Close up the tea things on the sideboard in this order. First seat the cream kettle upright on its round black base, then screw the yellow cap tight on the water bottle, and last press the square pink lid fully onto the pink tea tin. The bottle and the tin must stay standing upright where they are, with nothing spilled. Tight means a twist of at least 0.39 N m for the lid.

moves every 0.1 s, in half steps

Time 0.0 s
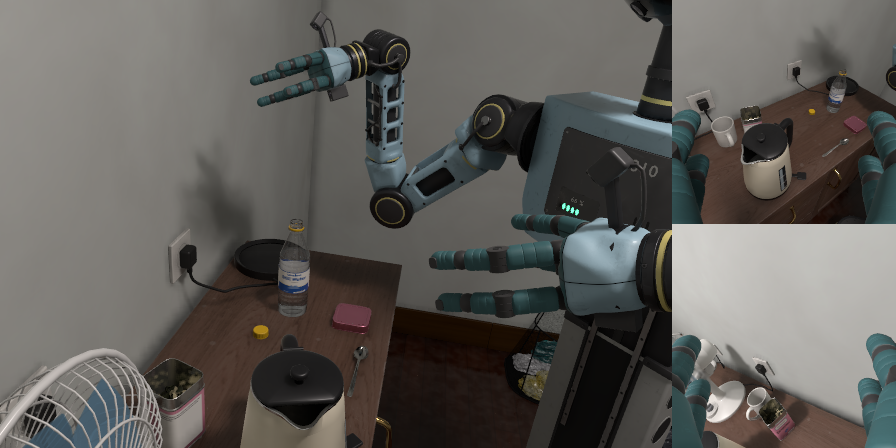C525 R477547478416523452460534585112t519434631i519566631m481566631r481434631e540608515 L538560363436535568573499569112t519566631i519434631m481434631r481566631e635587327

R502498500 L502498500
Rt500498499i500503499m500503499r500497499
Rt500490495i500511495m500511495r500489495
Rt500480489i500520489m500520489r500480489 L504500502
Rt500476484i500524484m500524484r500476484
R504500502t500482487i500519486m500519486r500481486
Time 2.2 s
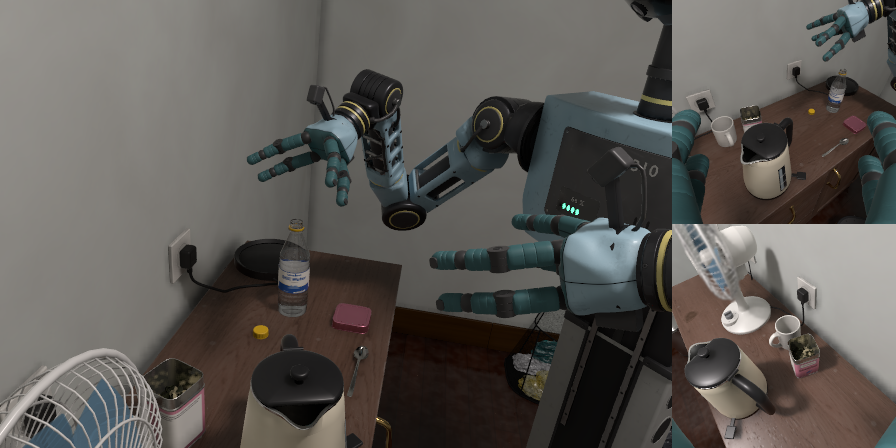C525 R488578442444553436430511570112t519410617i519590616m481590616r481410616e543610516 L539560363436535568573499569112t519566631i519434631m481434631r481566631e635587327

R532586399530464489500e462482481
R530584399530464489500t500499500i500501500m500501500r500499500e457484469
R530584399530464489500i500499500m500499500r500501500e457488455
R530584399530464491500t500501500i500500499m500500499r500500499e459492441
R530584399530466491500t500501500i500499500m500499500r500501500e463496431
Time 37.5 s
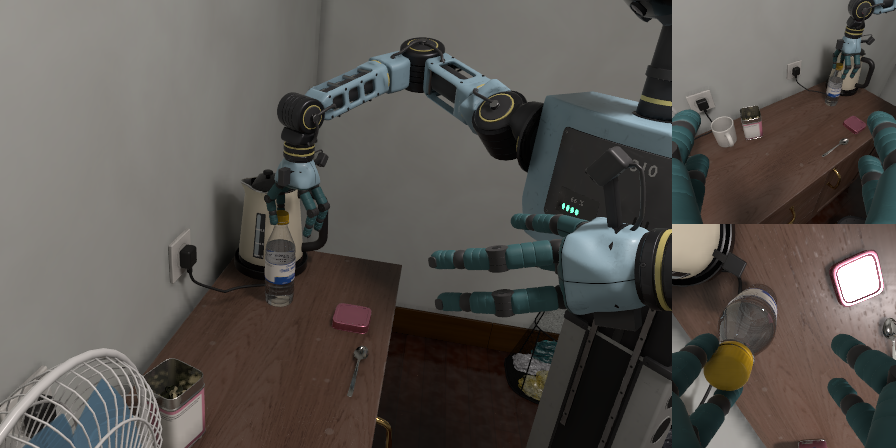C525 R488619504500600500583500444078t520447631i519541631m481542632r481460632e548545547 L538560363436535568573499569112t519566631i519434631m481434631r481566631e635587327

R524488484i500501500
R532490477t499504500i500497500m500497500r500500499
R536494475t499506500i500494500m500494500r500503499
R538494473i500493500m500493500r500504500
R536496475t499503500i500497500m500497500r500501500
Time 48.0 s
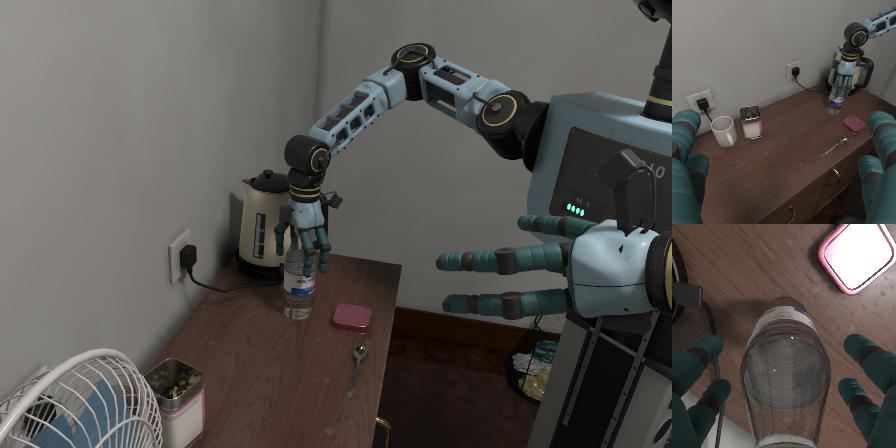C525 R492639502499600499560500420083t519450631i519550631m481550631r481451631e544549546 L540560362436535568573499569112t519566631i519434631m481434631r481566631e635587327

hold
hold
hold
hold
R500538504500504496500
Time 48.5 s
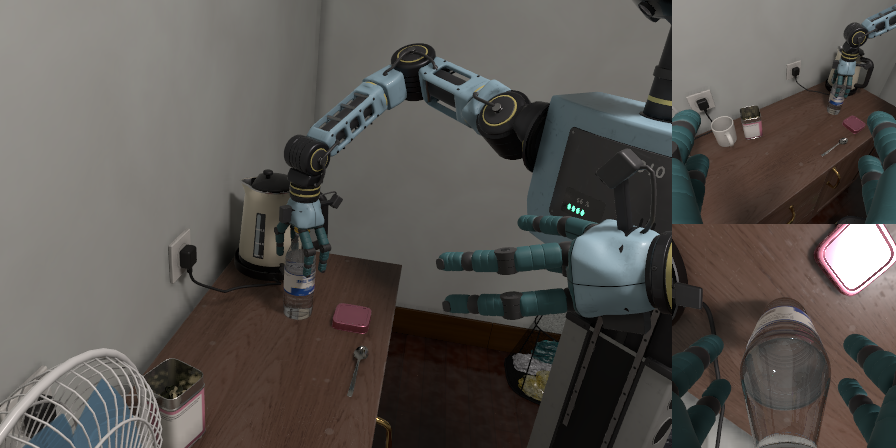C525 R492639502499600500560500420083t519450631i519550631m481550631r481451631e543549545 L540560362436535568573499569112t519566631i519434631m481434631r481566631e634587327

R500538504500512496500
R500538504500520496500
R498538506500526498500
R498538506500528498500
R500538506500528498500
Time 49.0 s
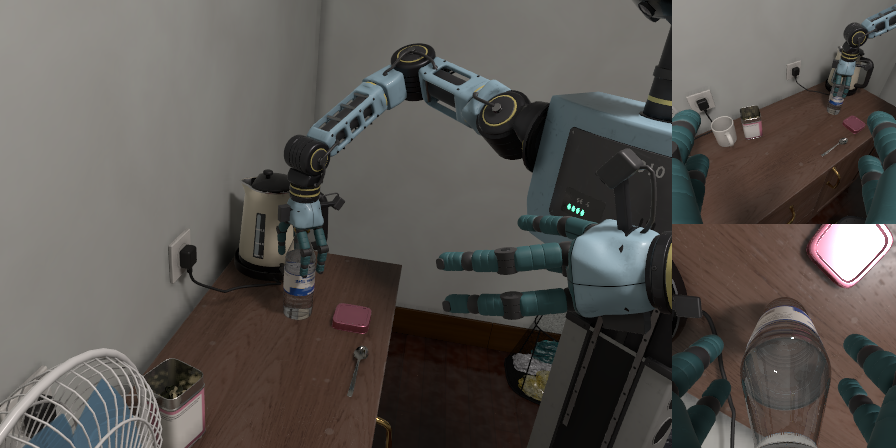C525 R492639502499600500549500413083t519450631i519550631m481550631r481451631e543549545 L540560362436535568573499569112t519566631i519434631m481434631r481566631e634587327

R500538506500528496500
R500538506500528496500
R500538506500528496500
R500538504500530498500
R500538504500530498500
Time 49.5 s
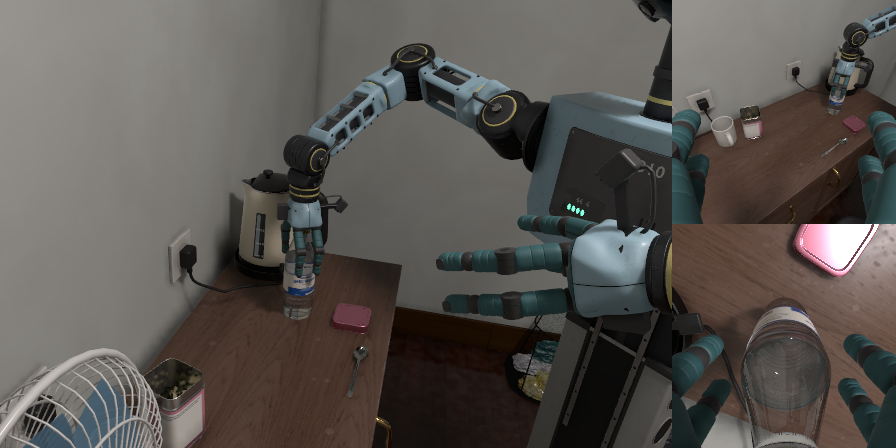C525 R492639502499600500531500405083t519450631i519550631m481550631r481451631e543549545 L540560362436535568573499569112t519566631i519434631m481434631r481566631e635587327

R500538504500530498500
R500538506500528496500
R500538506500528496500
R500538506500528498500
R500538506500530498500
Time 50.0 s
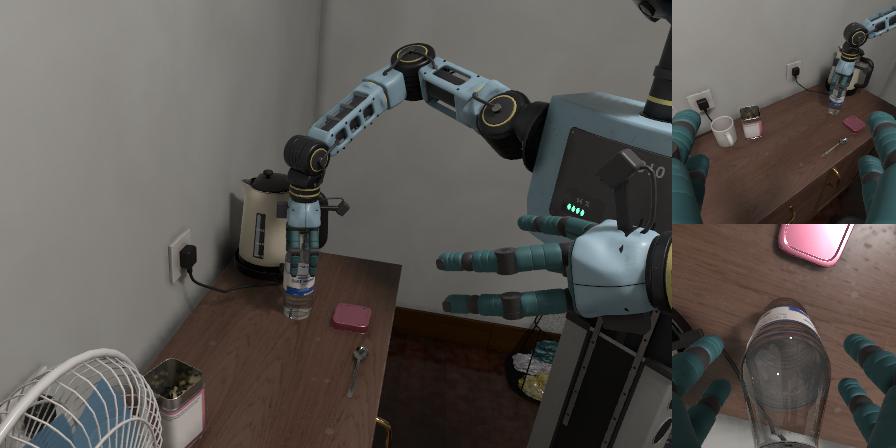C525 R492639502499600500513500401083t519450631i519550631m481550631r481451631e543549545 L540560362436535568573499569112t519566631i519434631m481434631r481566631e635587327

R500538506500528498500
hold
R500538504500512498500
hold
hold
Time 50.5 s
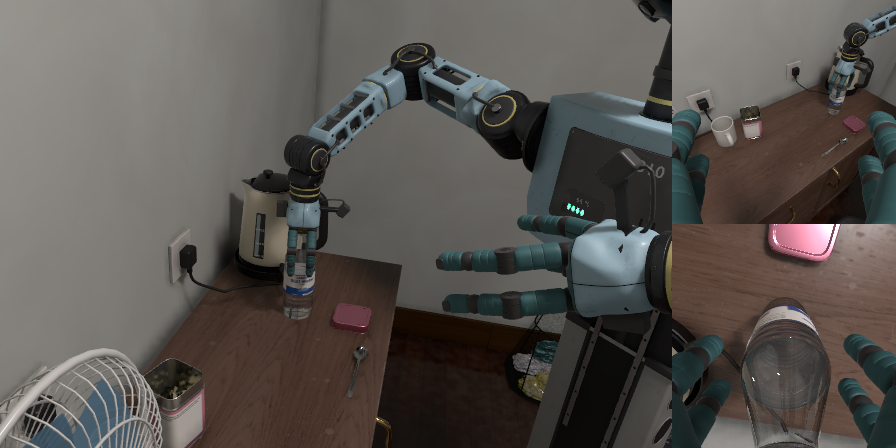C525 R492639502499600500503500400083t519450631i519550631m481550631r481451631e543549545 L540560362436535568573499569112t519566631i519434631m481434631r481566631e635587327

hold
R500524504
R500512504
R500498504500500498500
R500484504500496500500t500501500i500499500
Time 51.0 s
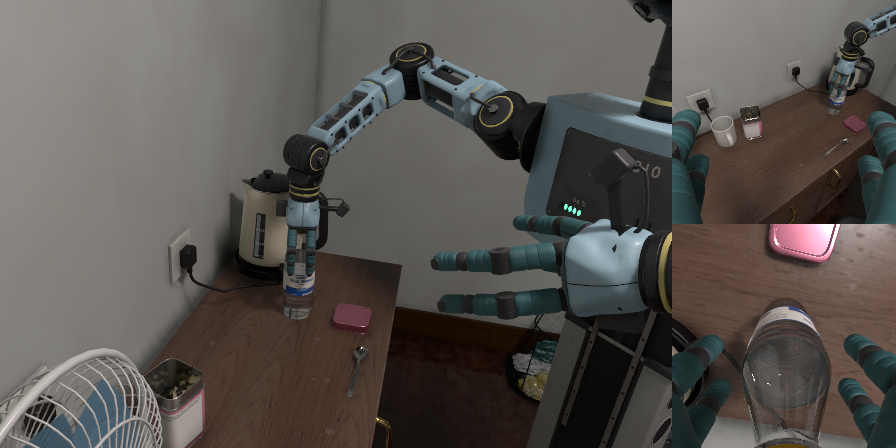C525 R492638502500600500503500400083t519450631i519549631m481550631r481451631e544548546 L539560362436535568573499569112t519566631i519434631m481434631r481566631e635587327

R500468504498484500500t500505501i500493501m500494501r500506501
R502452502498470500500t500505500i500495500m500496500r500504500
R504442500500460500500t500505500i500496500m500496500
R504438498500454500500t500504499i500496499m500497499r500503499
R502436500500450500500t500504500i500496500m500496500r500504500
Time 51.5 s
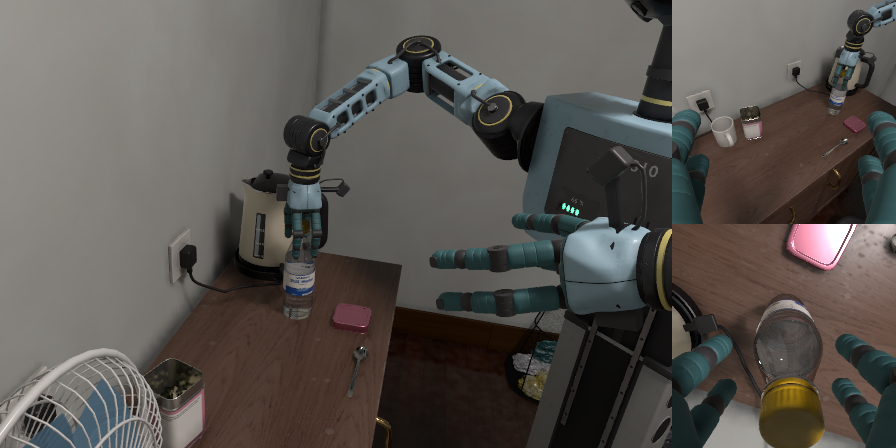C525 R491628503500600499527499404070t519457631i519543631m481544631r481456631e547544546 L539560363436535568573499569112t519566631i519434631m481434631r481566631e635587327

R502438500500450500500t500505500i500495500m500496500r500504500e516490506
R502442502500450500500t500505500i500495500m500495500r500505500e514496506
R502446500500450500500t500505500i500495500m500490500r500510500
R500452498500452500500t500505500i500495500m500495500r500505500
R498458494500458498500t500505500i500490500m500491500r500509500
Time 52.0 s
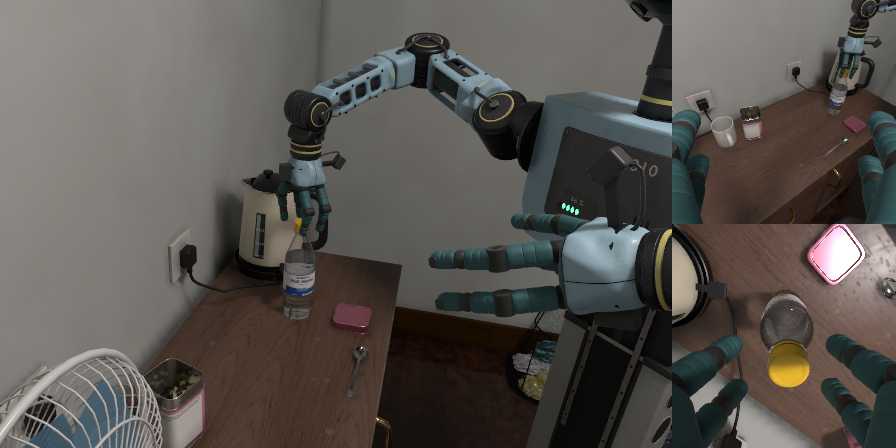C525 R491617503500600499559500419056t519464631i519536631m481536631r481464631e550542548 L538560363436535568573499569112t519566631i519434631m481434631r481566631e635587327

R490472484500472498500t500505500i500495500m500495500r500505500
R482486478t500505500i500495500m500495500r500505500
R484496480500494500500t500505500i500496500m500495500r500505500
Ri500493499m500493499r500507499
Rt500509498i500485496m500485496r500515496
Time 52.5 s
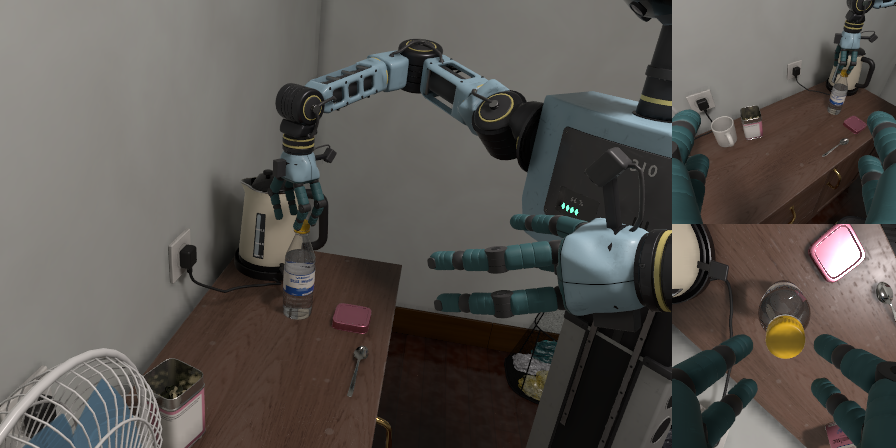C525 R488614499501600499566499425040t519471631i519527631m481527631r481473631e547545547 L538560363436536568573499569112t519566631i519434631m481434631r481566631e635587327

Rt500503499i500496499m500495499r500505499
Rt500499501i500503501m500503501r500497501
Rt500496501
Rt500510501i500491501m500491501r500509501
hold
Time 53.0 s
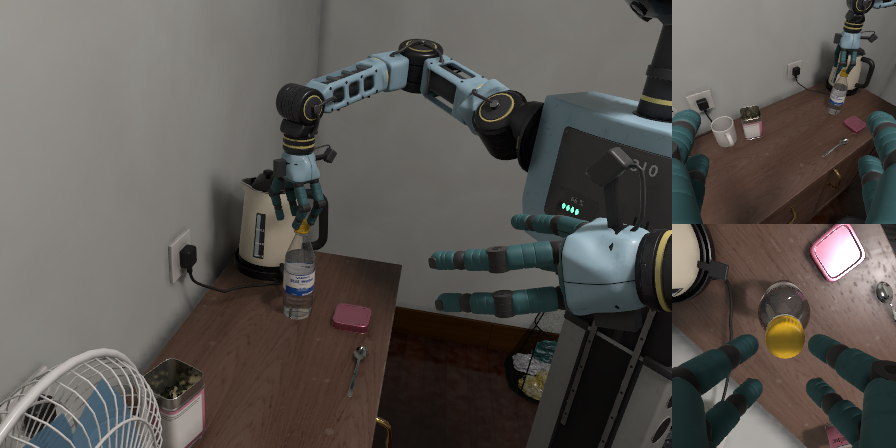C525 R488614499501600499566499425028t519478631i519522631m481522631r481478631e547545547 L538560363436535568573499569112t519566631i519434631m481434631r481566631e635587327

Rt500511500r500508500
Rt500506498i500491497m500490497r500510497
Rt500502500i500498500m500498500r500502500
Rt500505498i500493497m500492497r500509497
Rt500499501i500503501m500502501r500498501
Rt500499500i500502501r500498501
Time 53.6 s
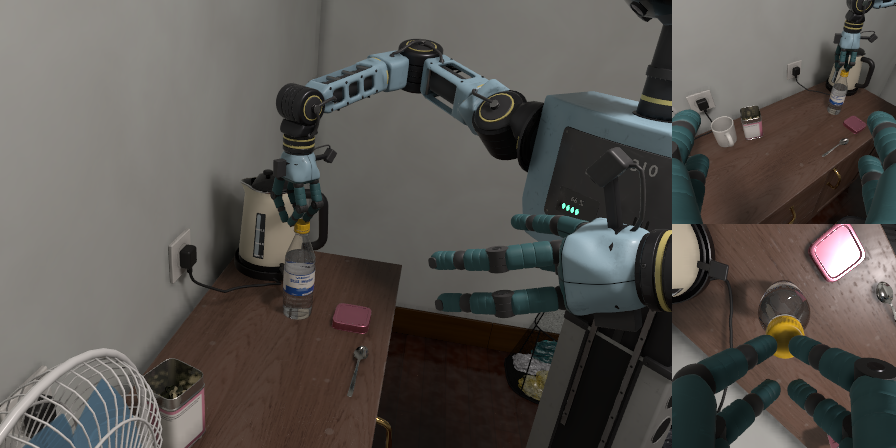C525 R488614499501600499566499425007t519488630i519511629m481510629r481490630e547545547 L538560363436535568573499569112t519566631i519434631m481434631r481566631e635587327

Rt500498501i500503502
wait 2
Rt500502499i500498499m500498499r500503499
Rt500505498i500492497m500492497r500508497
Rt500501499i500497499m500498499r500502499
Rt500503499i500494498m500495498r500505498
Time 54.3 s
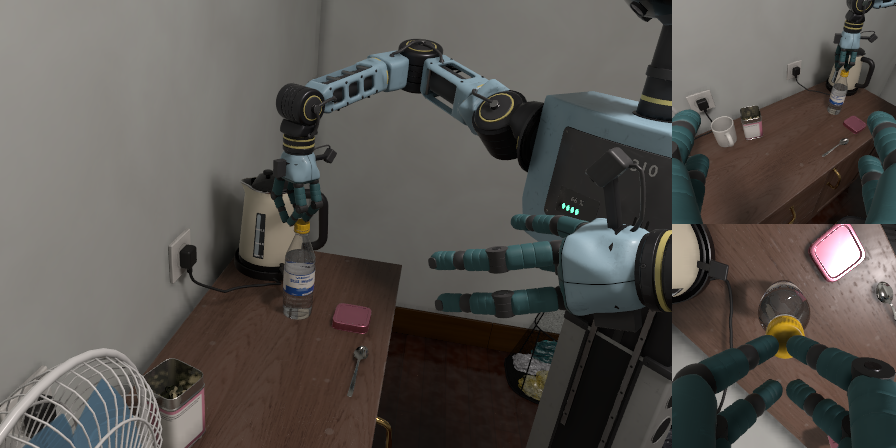C525 R488614499501600499566499425005t519488630i519510629m481510629r481491629e547545547 L538560363436535568573499569112t519566631i519434631m481434631r481566631e635587327

Rt500505498i500492497m500492497r500508497
Ri500492497
Rt500496502i500505502m500505502r500495502
Rt500496503i500507503m500506503r500494503
Ri500507503
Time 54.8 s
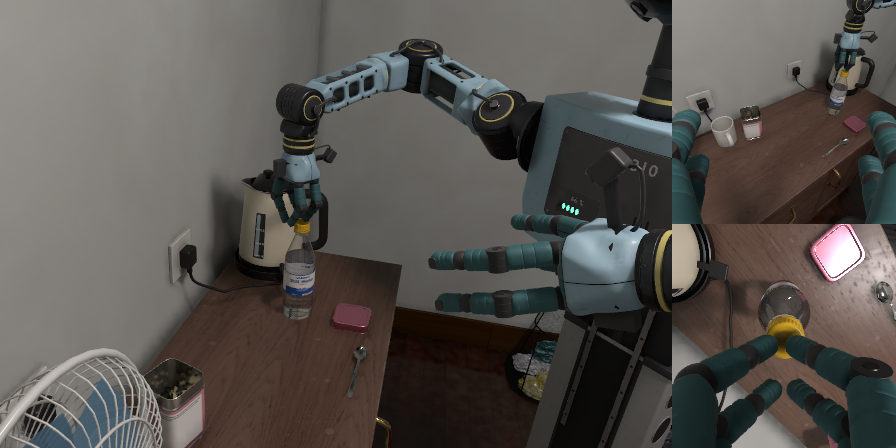C525 R488614499501600499566499425006t519488631i519510630m481511630r481490630e547545547 L538560363436535568573499569112t519566631i519434631m481434631r481566631e635587327

R502504500r500497501
R502508500
R504514498
R504518498
R504524498t500499500
R502528498
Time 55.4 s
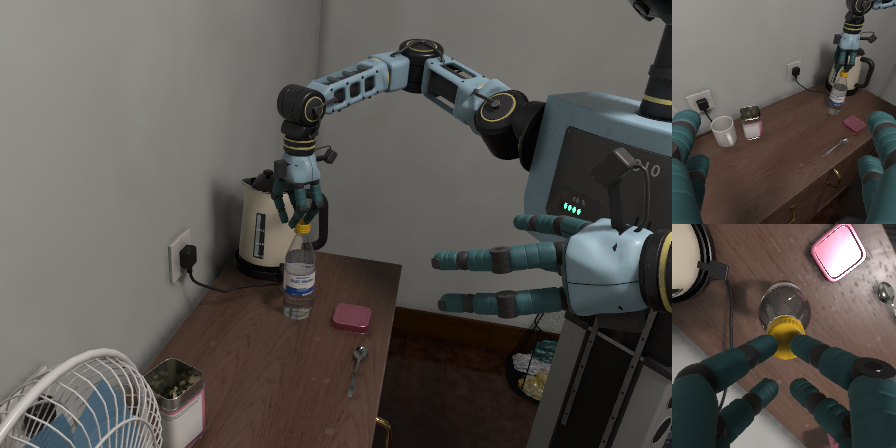C525 R488615499500600500566500425008t519488631i519512631m481512631r481488631e546546547 L539560362436535568573499569112t519566631i519434631m481434631r481566631e635587327

hold
hold
Ri500499500m500496499r500503499
Rt500504499i500494498m500492497r500508497
Rt500507498i500490496m500488495r500512495
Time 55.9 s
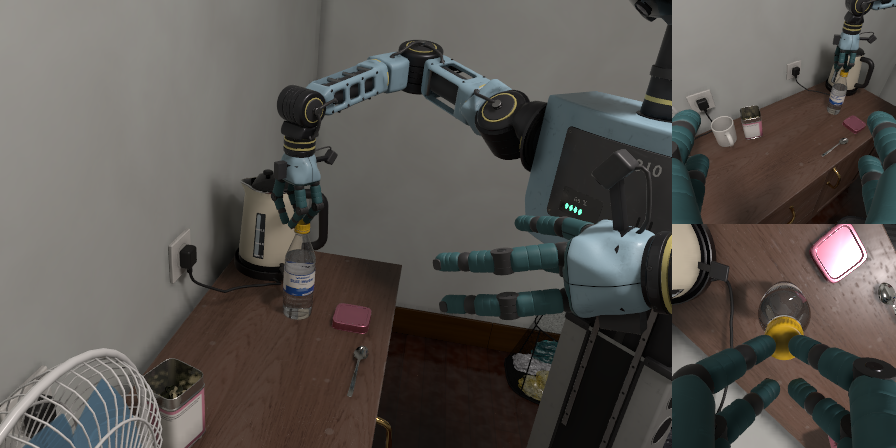C525 R488615499500600501566501425008t519487630i519511630m481509630r481490630e546546546 L539560362436535568573499569112t519566631i519434631m481434631r481566631e635587327

Ri500490496
R502528500
R502530500t500501501i500496499m500494497
R502534500
R502538500t500500502i500497500m500495498r500505498
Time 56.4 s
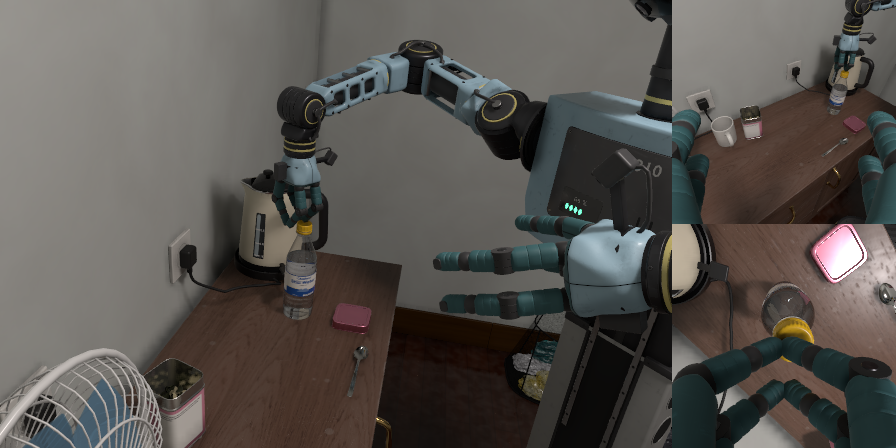C525 R489615499500600501566501425000t519493627i519505627m481506629r481494629e546546546 L539560362436535568573499569112t519566631i519434631m481434631r481566631e635587327

R502540500
hold
hold
hold
hold
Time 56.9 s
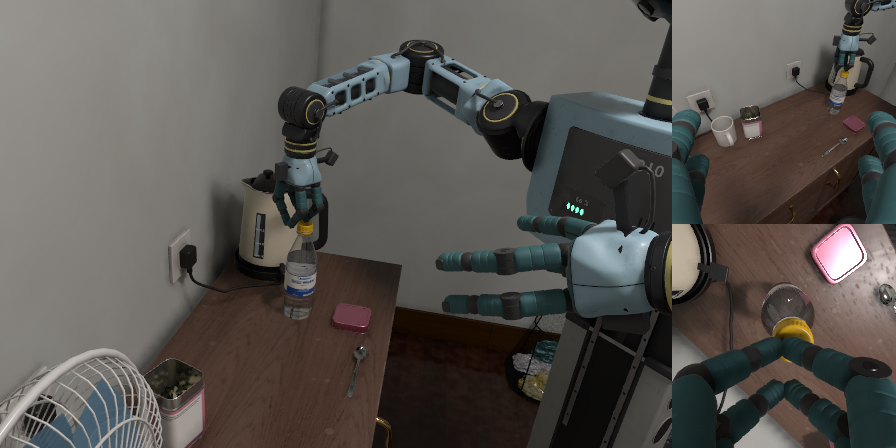C525 R489616499500600502566501425000t519492627i519505627m481506629r481494629e546546546 L540560362436535568573499569112t519566631i519434631m481434631r481566631e635587327

R498532502
R498524502
R496516502
R498506502
R498498502t500499502i500499501m500498499r500503499
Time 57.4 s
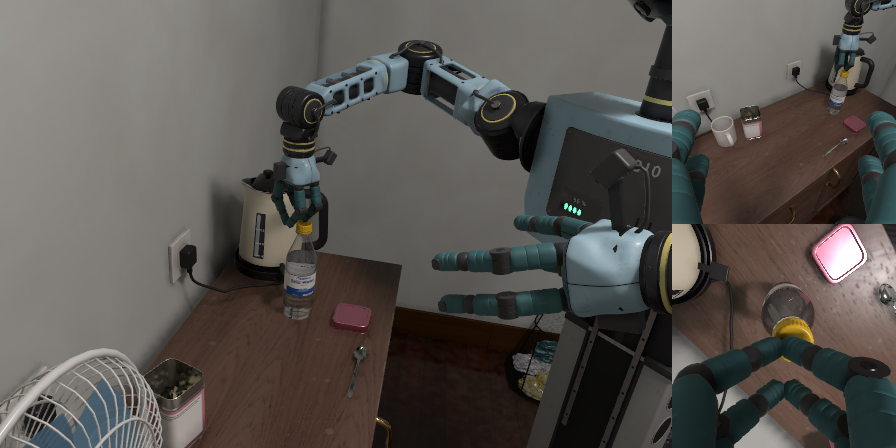C525 R488615499501600501566500425000t519493627i519505628m481506629r481494629e546546546 L539560362436535568573499569112t519566631i519434631m481434631r481566631e635587327

R500488502t500498502i500500501m500499499r500502499
R502476500t500497502i500502501m500501500r500499500
R504468500t500496502i500506502m500505501r500495501
R504472500t500495502i500509502m500507502r500492502
Rm500507502
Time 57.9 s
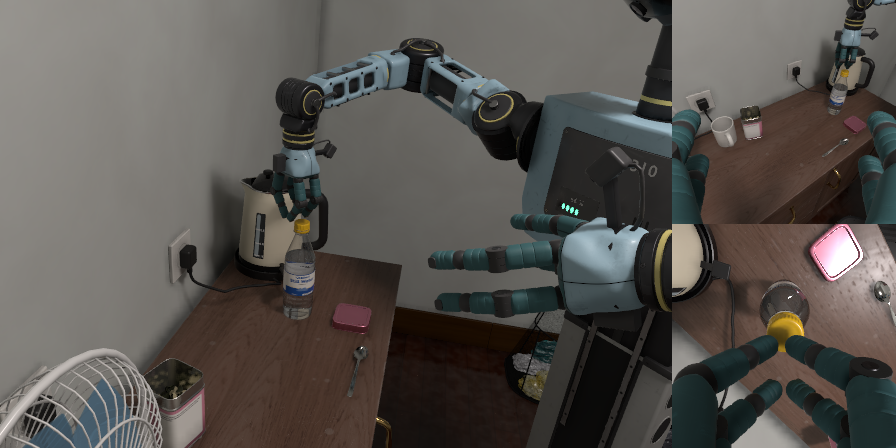C525 R488611499501600500566499425006t519488631i519510630m481510630r481490630e547545547 L538560363436535568573499569112t519566631i519434631m481434631r481566631e635587327

hold
Rt500499500
Rt500499500m500501500
hold
R508502502t500502499i500498499m500497499r500502499
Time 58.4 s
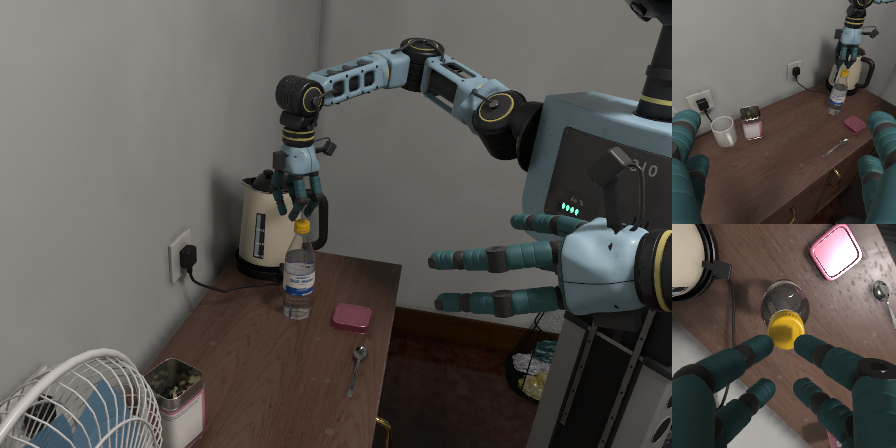C525 R488611499501600499566499425014t519485631i519515631m481515631r481486631e547545547 L538560363436535568573499569112t519566631i519434631m481434631r481566631e635587327

R516504510t500508497i500490496m500488496r500511496
R522508514502500502500t500505500i500496500m500495500r500504500
R524508516m500497501r500502501
R520508514t500502502i500500502m500499502r500500502
R514504508t500504501i500498501m500497501r500502501
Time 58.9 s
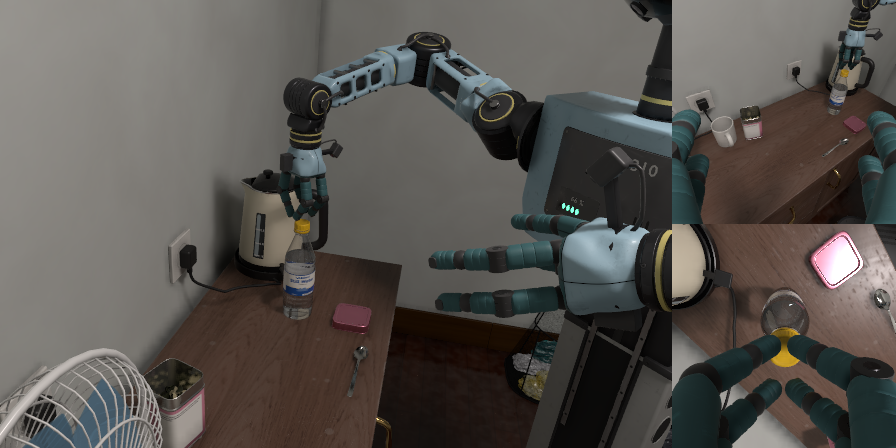C525 R491612502500600500566500425003t519491631i519510630m481508631r481490631e551542548 L538560363436535568573499569112t519566631i519434631m481434631r481566631e635587327

Rt500505500i500497501m500496500r500504501
Ri500496500r500504500
Ri500495500r500504500
Rt500508496i500489495m500488494r500511494
Rt500505498i500495497m500493497r500506497
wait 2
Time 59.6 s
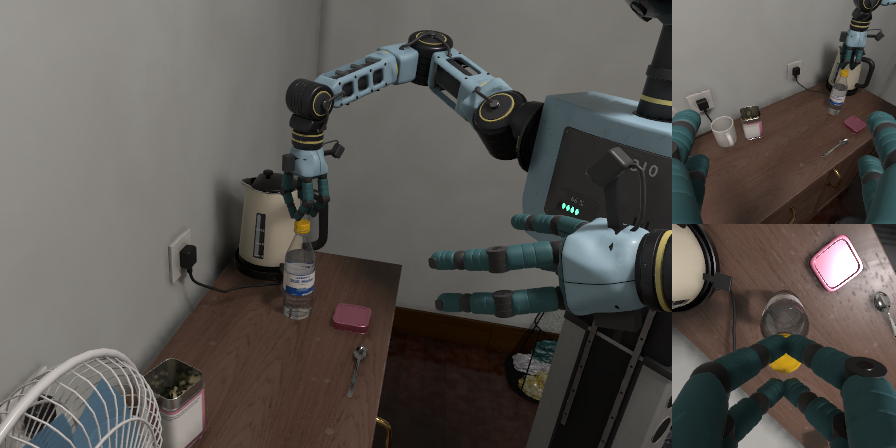C525 R492612502500600500566500425000t518496631i519508631m481506631r481493631e551541548 L538560363436535568573499569112t519566631i519434631m481434631r481566631e635587327

Ri500495498r500505498
Rt500503499i500495498
Rm500495498
Rr500504498
Rt500503498
hold
R502500500i500496498
R502504502t500502499
R502508502
R502510502
R502510502
hold
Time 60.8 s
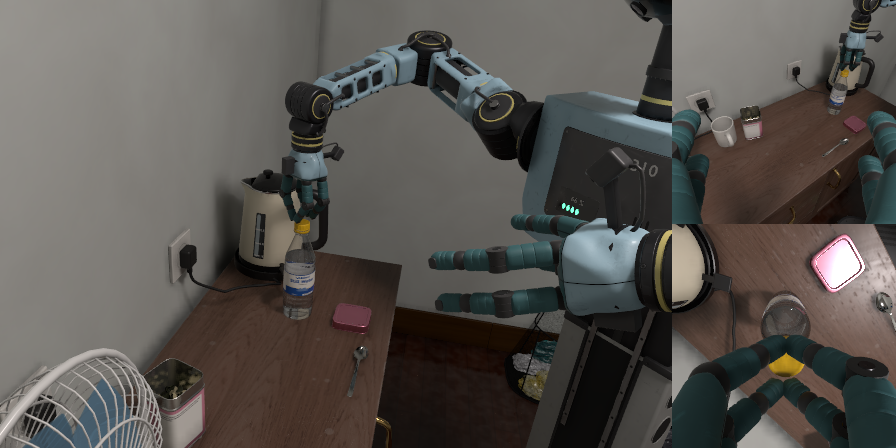C525 R492614503500600500566500425000t518495631i519508631m481506631r481493631e551541548 L538560363436535568573499569112t519566631i519434631m481434631r481566631e635587327

R502502500m500496498r500504498
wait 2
R502504500
R502508500t500502499m500496498
R502512500
R502518500
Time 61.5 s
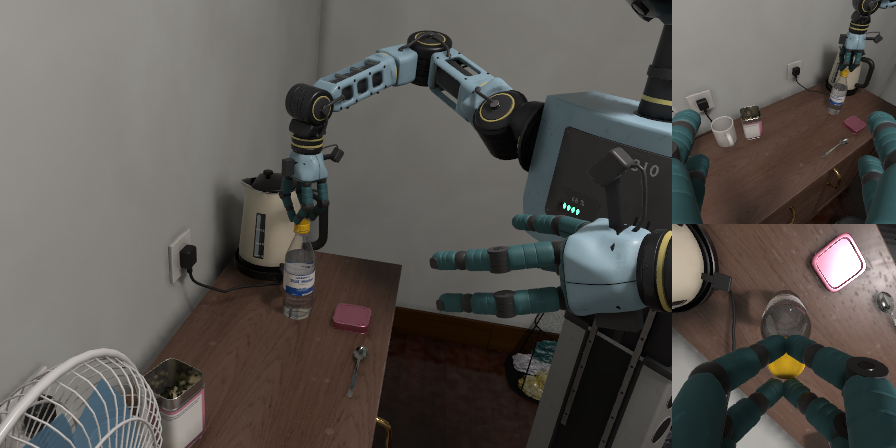C525 R492615502500600500566500425000t518495631i519508631m481505630r481493631e551541548 L539560363436535568573499569112t519566631i519434631m481434631r481566631e635587327

R502522500i500497498r500504498
R502526500
Rt500502499m500497499r500504499
hold
hold
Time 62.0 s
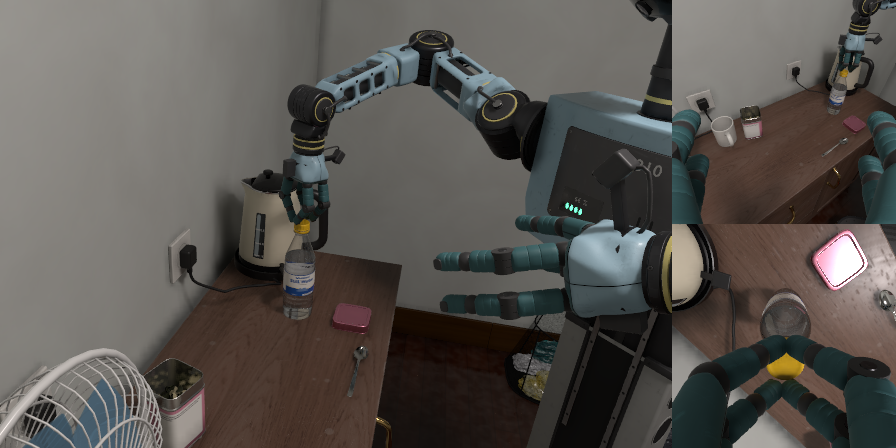C525 R492615502498600500566501425000t519495631i519508630m481505629r481492630e551541548 L539560362436535568573499569112t519566631i519434631m481434631r481566631e635587327

R500514502
R500504502
R500496502
R500490502
R502488502
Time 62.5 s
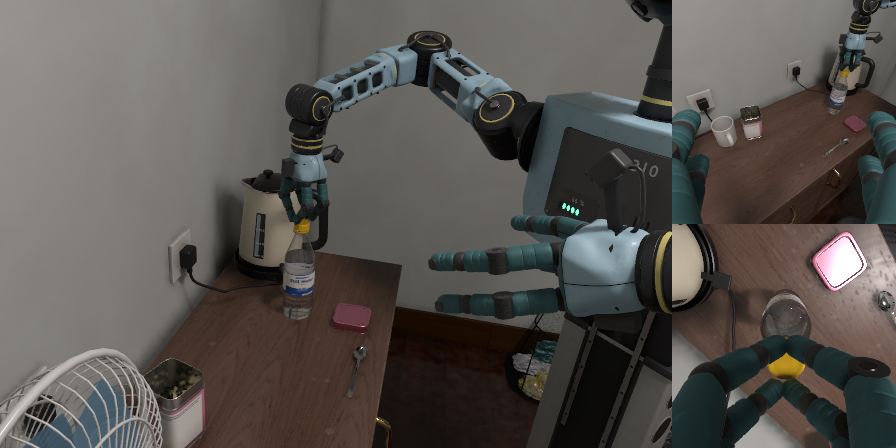C525 R491615502500600500566500425000t519495631i519508630m481506630r481493630e551542548 L538560363436535568573499569112t519566631i519434631m481434631r481566631e635587327

hold
hold
hold
hold
hold
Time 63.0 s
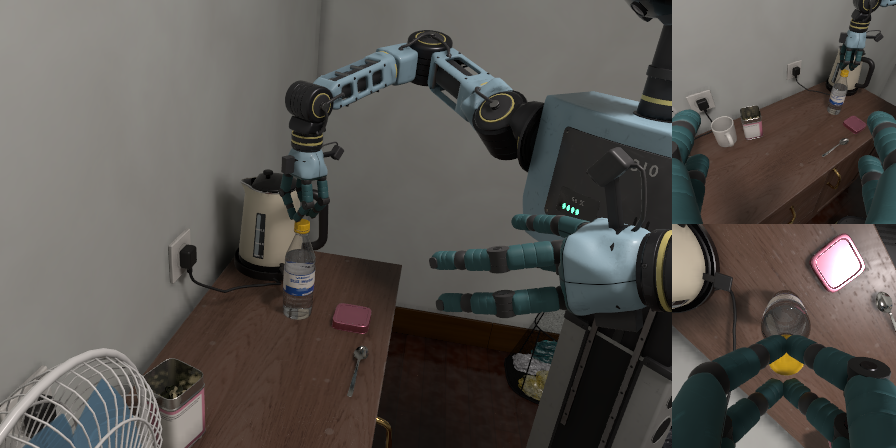C525 R492613503500600500566500425000t519495631i519508630m481506630r481493630e551541548 L538560363436535568573499569112t519566631i519434631m481434631r481566631e635587327

Rt500500499i500498499m500498499r500502499
Rt500493500i500504500m500505500r500495500
Rt500486501i500511501m500513501r500488501
Rt500486501i500512501m500515501r500487501
hold
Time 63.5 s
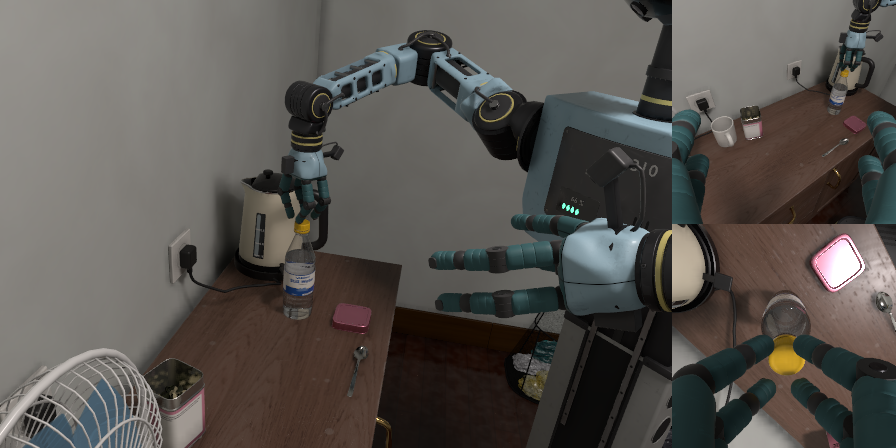C525 R491614503500600500566500425017t519483631i519516631m481515631r481484631e551541548 L538560363436535568573499569112t519566631i519434631m481434631r481566631e635587327

Ri500504500m500505500r500496500
Rt500499500i500501500
hold
Rt500501500
Rm500499500
Ri500499500r500501500
hold
Rm500499500
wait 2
R504504498
R504512498
R504516498
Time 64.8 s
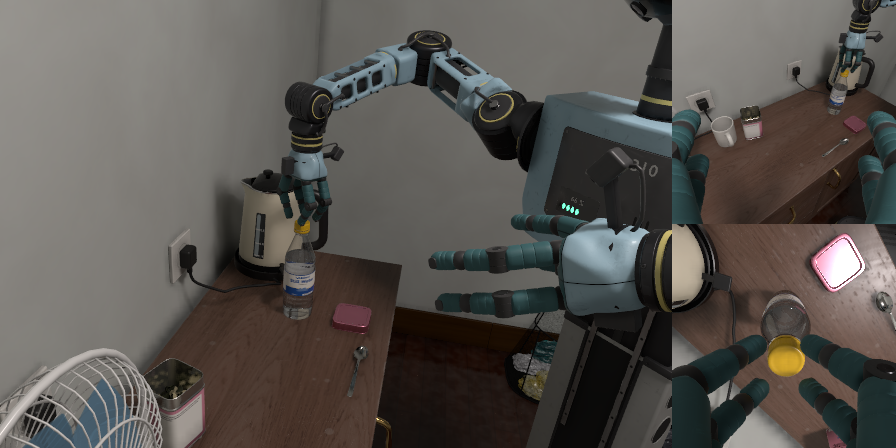C525 R492614502500600500566500425023t519481631i519519631m481519631r481481631e551541548 L538560363436535568573499569112t519566631i519434631m481434631r481566631e635587327

R504516500
R504512500
hold
hold
hold
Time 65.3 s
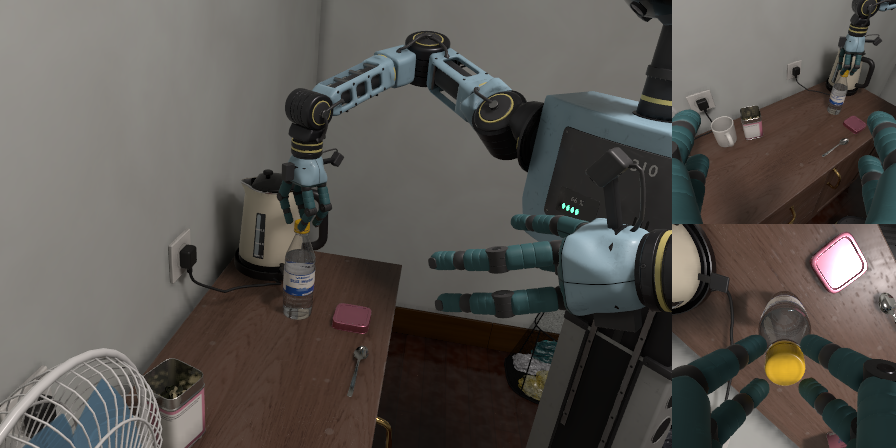C525 R492617502500600500566500425023t519481631i519519631m481519631r481481631e550542548 L538560363436535568573499569112t519566631i519434631m481434631r481566631e635587327

hold
R500498498
hold
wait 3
Rt500505500i500496500m500495500r500505500
hold
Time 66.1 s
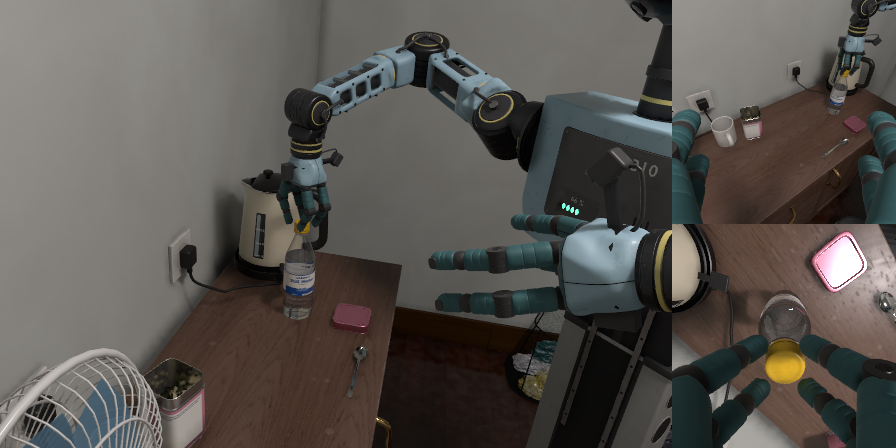C525 R491617502500600500566500425019t519483631i519518631m481517631r481483631e550542547 L538560363436535568573499569112t519566631i519434631m481434631r481566631e635587327

Rt500505500i500495500m500495500r500505500
Rt500505500i500496500m500495500r500505500
Rt500505500i500496500m500495500r500505500
Rt500505500i500495500m500499500r500505500
R502500500t500502499i500497499m500496499r500503499
Rt500506497i500491496m500489495r500509496
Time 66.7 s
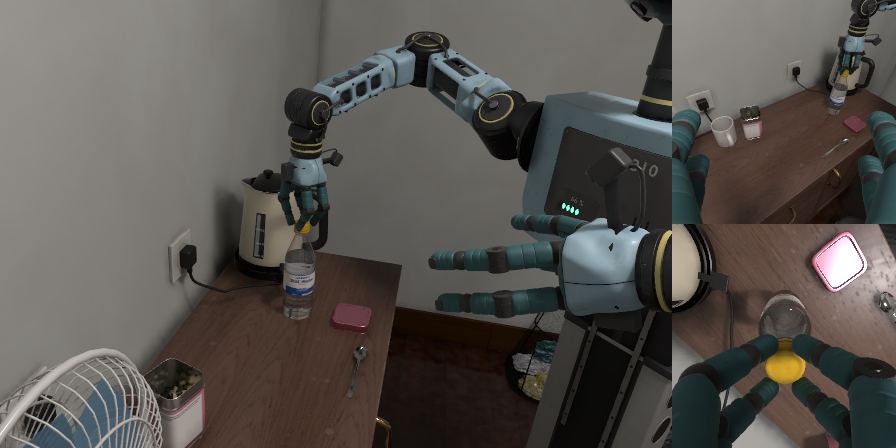C525 R491617502500600500566500425008t519489631i519513631m481513632r481488632e550542547 L538560363436535568573499569112t519566631i519434631m481434631r481566631e635587327

Rt500510495i500485493m500482492r500516493
Rt500511495i500483492m500481491r500517492
Ri500485493m500483492
Rr500515492
hold
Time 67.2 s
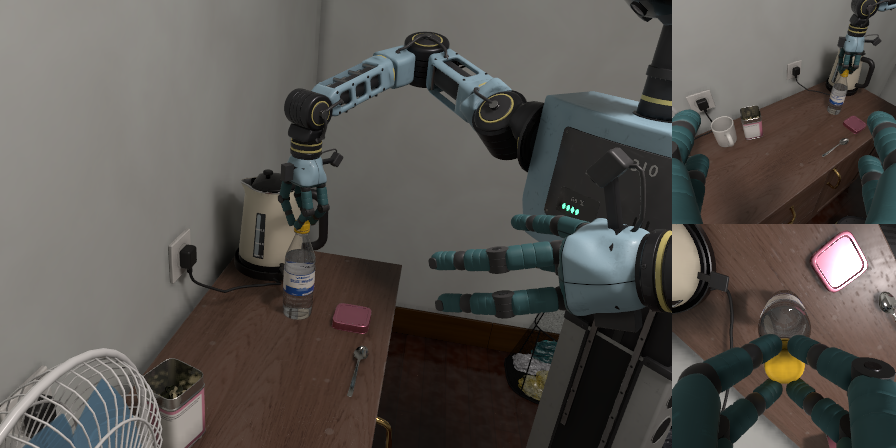C525 R491617502500600500566500425003t519491630i519510630m481509630r481491630e550542547 L538560363436535568573499569112t519566631i519434631m481434631r481566631e635587327

hold
R502502500
R502506500
R502510502
R502512502
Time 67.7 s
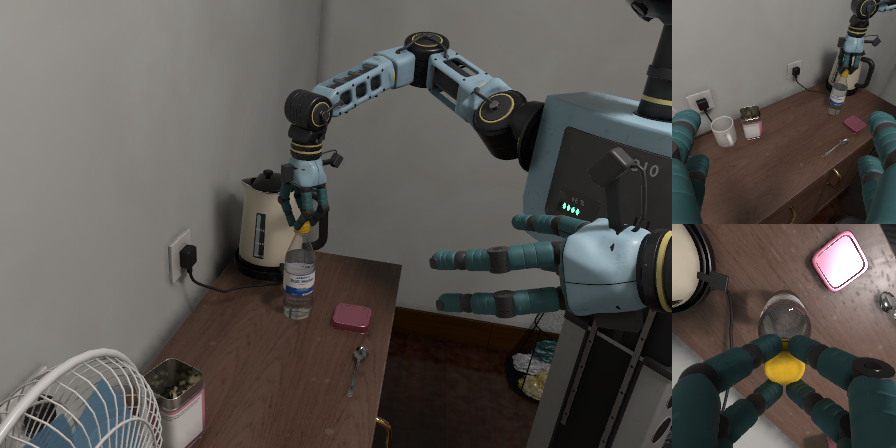C525 R491617502500600500566500425003t519491630i519510630m481509630r481491630e550542547 L539560363436535568573499569112t519566631i519434631m481434631r481566631e635587327

R502516502
R502518504
hold
hold
hold
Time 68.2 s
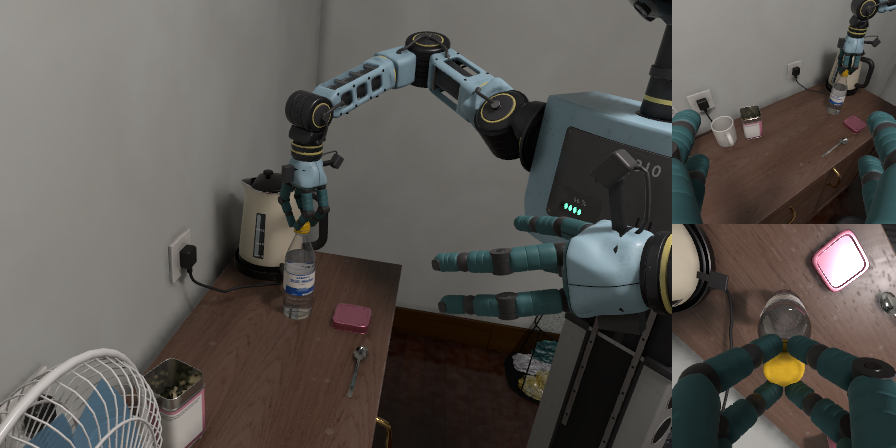C525 R492618502499600500566501425002t520492629i519510629m481508629r481491630e550542547 L539560362436535568573499569112t519566631i519434631m481434631r481566631e635587327

hold
hold
R500520504t499511495i500483491m500483491r500517491
R500524504i500482491m500482491r500518491
R500528506
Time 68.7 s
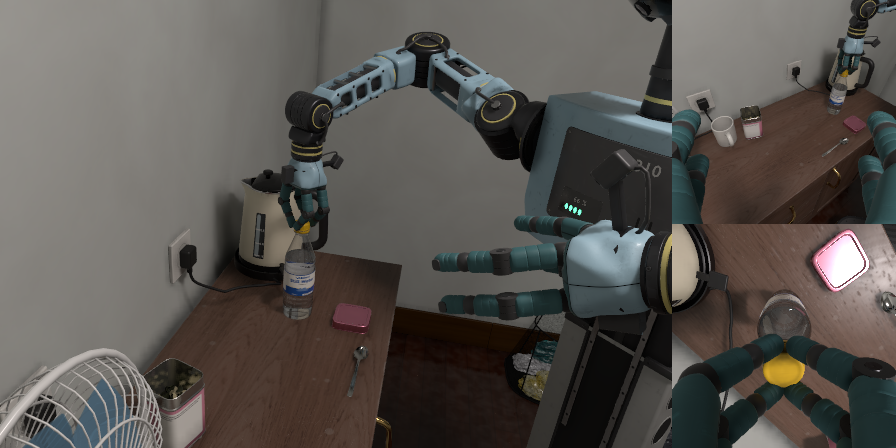C525 R492618502499600500566501425001t520492629i519509629m481507629r481492629e549542547 L539560362436535568573499569112t519566631i519434631m481434631r481566631e635587327

R500532506r500518491
R500536506
R498538508500502498500
R498536508500512498500
R498534508500522498500
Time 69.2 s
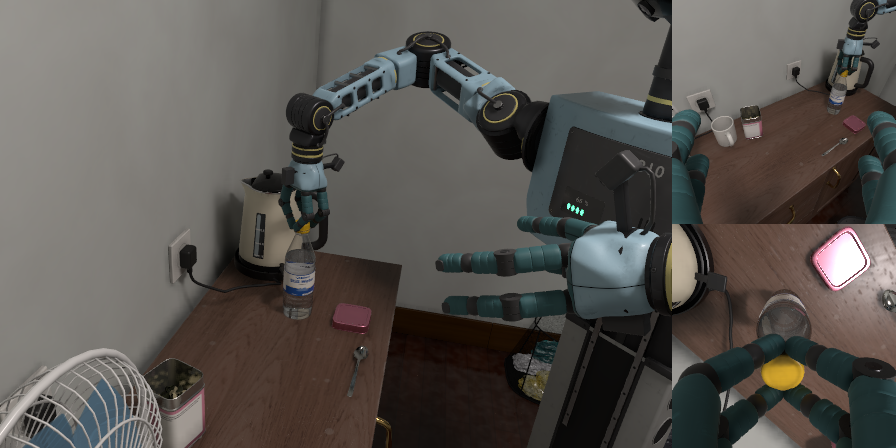C525 R492619502499600500564501423000t520493629i519508628m481506628r481493628e549542547 L540560362436535568573499569112t519566631i519434631m481434631r481566631e635587327

R498534508500530498500
R498534508500534498500e494512500
R500532508500536498500
R500532508500536498500
R500532506498536498500
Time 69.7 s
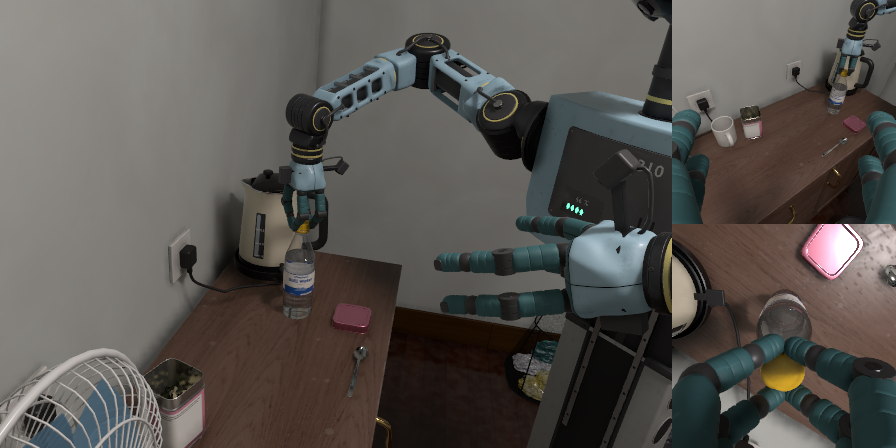C525 R491619502499600501545501410000t520493629i519508627m481506628r481495627e549543547 L539560362436535568573499569112t519566631i519434631m481434631r481566631e635587327

R500532506498534498500
R500532504498526498500
R500530504500516498500
R500530504
hold
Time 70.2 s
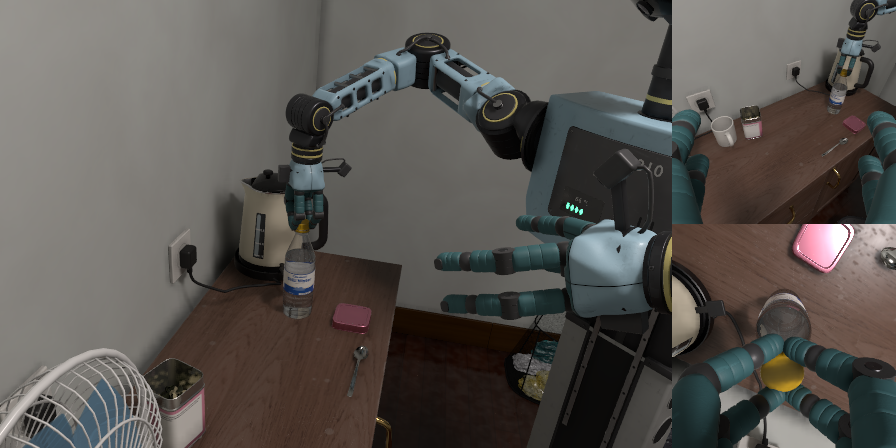C525 R491619502499600500533501405000t520493629i519507627m481506628r481495627e549543547 L539560362436535568573499569112t519566631i519434631m481434631r481566631e635587327

hold
R500524502500492498500t498513494i500482492m500481490r500517491
R502516502500482498500t498517491i500476487m500476485r500523486
R502510502500482498500i500475486m500475484r500524485
R502504500t499517491r500524485
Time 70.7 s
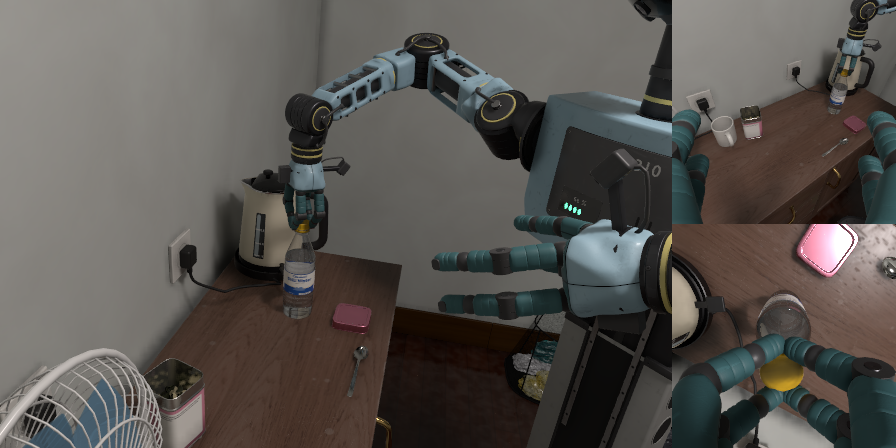C525 R492619502499600501540501408000t520494628i519507627m481504627r481495628e549543547 L539560362436535568573499569112t519566631i519434631m481434631r481566631e635587327

R502502500t499510495i500483492m500485491r500517491
Rt498497500i500499500m500502500r500500499
Rt498488502i500510503m500514503r500488503
Rt498488502i500512503m500515503r500487503
Rt499489502i500513503m500516503r500486503
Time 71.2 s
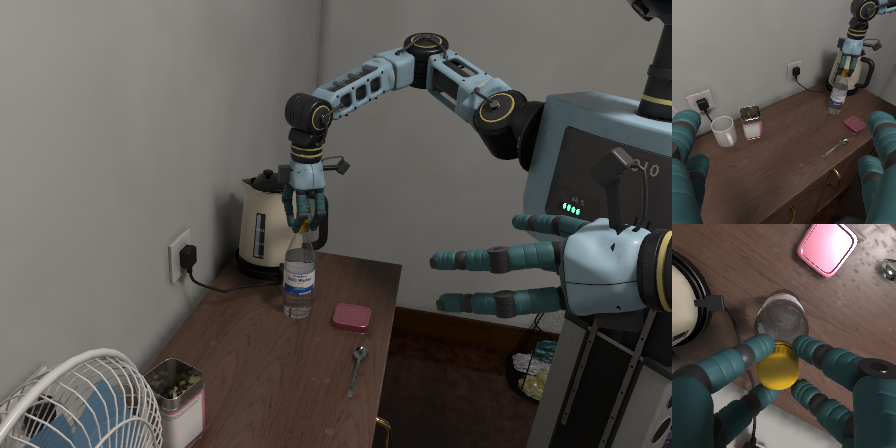C525 R492619502500600501541501409015t520484630i519516630m481515630r481486629e550543547 L539560362436535568573499569112t519566631i519434631m481434631r481566631e635587327

Rt498491502i500508502m500508502r500488503
Rt498493502i500502501m500502501r500490503
Rt498496501i500499500m500499500r500495502
Rt499504499i500493498m500493498r500505499
Rt499508498i500488496m500489496r500511497
